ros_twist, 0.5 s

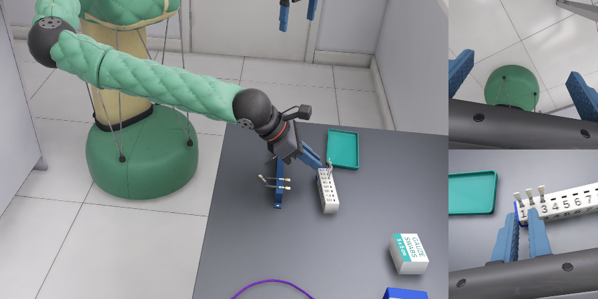R 1090 -224 60, 52 54 -66, 72 -70 0, 13. L 769 67 213, 0 0 -100, 0 -100 0, 110. Camera 1541 -962 755, -56 55 -62, 68 73 3

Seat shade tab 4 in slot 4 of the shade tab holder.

right_twist: {linear: {x: -0.030, y: -0.111, z: 0.014}, angular: {x: -0.44, y: 0.49, z: -0.07}}
right_gripper: {position: 0.013}
left_twist: {linear: {x: 0.000, y: 0.000, z: 0.000}, angular: {x: 0.00, y: 0.00, z: 0.00}}
left_gripper: {position: 0.110}
